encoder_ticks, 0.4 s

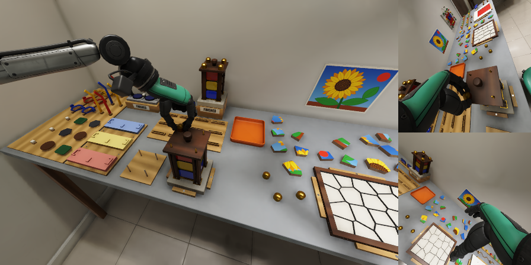R joints 126 80 -64 109 -87 105 -151, 408 -363 418, 1 0 -100, 100 -1 1, 96, tips 15 -12 123, 21 106 124, 4 106 125, -13 107 122, -28 104 102. L joints 117 59 -101 110 113 -56 -23, 483 122 179, 0 1 -100, -35 93 0, 13, tips 15 -32 124, 23 -61 125, 6 -60 125, -10 -43 56, -22 -42 51. Torso joints 207. Base. Head 9 33. Camera 162 14 461, 72 13 -68, 15 -99 -2
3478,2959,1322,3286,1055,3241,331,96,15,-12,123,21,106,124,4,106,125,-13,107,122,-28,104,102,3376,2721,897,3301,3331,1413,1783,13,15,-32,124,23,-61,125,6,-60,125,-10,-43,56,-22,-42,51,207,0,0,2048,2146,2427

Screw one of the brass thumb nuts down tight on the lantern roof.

3481,2957,1323,3284,1056,3245,330,96,15,-12,123,21,106,124,4,106,125,-13,107,122,-28,104,102,3259,2536,1018,3018,3535,1046,1131,0,16,-51,118,22,-49,121,6,-52,122,-10,-44,56,-21,-42,51,206,0,0,2048,2147,2426
